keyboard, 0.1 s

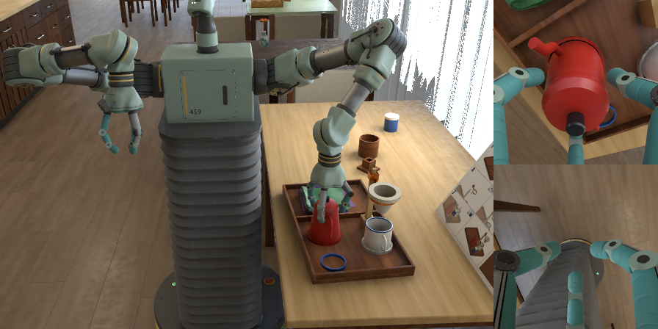R -308 544 1121, 1 97 -25, -71 18 68, 38, tips 0 -27 147, 23 13 146, -23 13 147. L 207 779 1182, 0 100 0, 99 0 14, 76, tips 0 46 146, 40 -23 146, -40 -23 146. Base. Camera 883, -1 47 88, 100 2 0

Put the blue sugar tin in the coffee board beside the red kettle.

L> z8
